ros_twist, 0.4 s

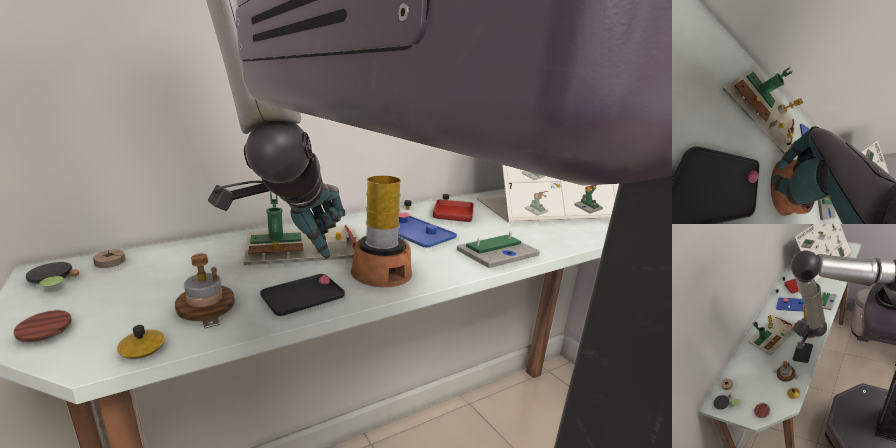R 432 -5 72, -4 -36 -93, 93 -35 10, 1, tips 15 36 124, 16 60 125, 7 43 72, -10 40 64, -21 39 58. Base. Camera -145 239 352, 85 -39 -36, -42 -91 0

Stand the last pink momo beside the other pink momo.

twist: {linear: {x: 0.000, y: -0.001, z: -0.015}, angular: {x: -0.04, y: 0.00, z: -0.01}}
gripper: {position: 0.001}
thumb: {thumb_x: 0.000, thumb_y: 0.000, thumb_z: 0.000}
index: {index_x: 0.000, index_y: 0.000, index_z: 0.000}
middle: {middle_x: 0.000, middle_y: 0.000, middle_z: 0.000}
ring: {ring_x: 0.000, ring_y: 0.000, ring_z: 0.000}
little: {little_x: 0.000, little_y: 0.000, little_z: 0.000}
cmd_vel: {linear: {x: 0.000, y: 0.000}, angular: {z: 0.000}}
